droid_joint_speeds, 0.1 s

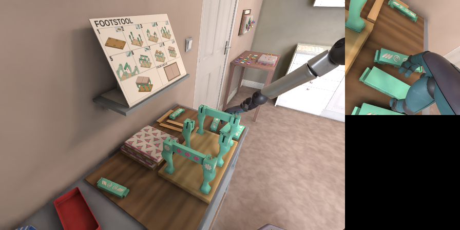R joints 76 87 36 73 -20 5 -36, 486 -411 53, 4 12 -99, 93 -36 0, 53, tips 15 12 124, 24 81 125, 6 81 125, -10 40 66, -21 39 60. Torso joints 867. Base. Camera 506 487 659, 30 -78 -55, -93 -36 1

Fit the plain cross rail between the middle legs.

[-0.01, 0.19, 0.02, -0.16, -0.04, 0.00, -0.06, 0.45, 0.000, 0.000, 0.000, 0.000, 0.000, 0.000, 0.000, 0.000, 0.000, 0.000, 0.000, 0.000, 0.000, 0.000, 0.000, -0.001, 0.000, 0.000, 0.00]
